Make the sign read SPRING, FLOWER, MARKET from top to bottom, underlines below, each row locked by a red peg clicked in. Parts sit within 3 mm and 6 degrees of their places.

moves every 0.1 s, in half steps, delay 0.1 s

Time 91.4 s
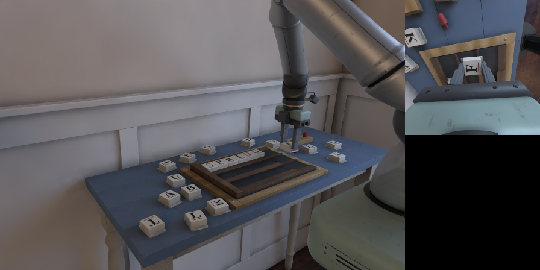C518 R572587488501600500552499415039e545470424

R482534499500492500500
R496532501
R500526500
R502518500
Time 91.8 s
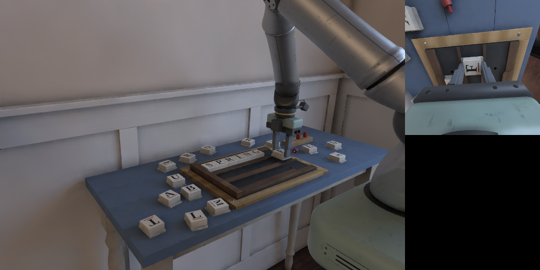C518 R568593488501600500557499418039e543474425

R500510500
R500504500
hold
hold
hold
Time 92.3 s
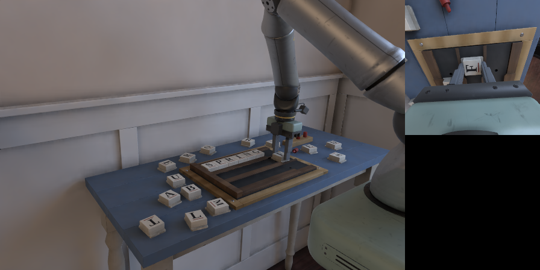C518 R568595488500600500557500418039e543475427

R489500492
R475502481
R460502473
R453502467
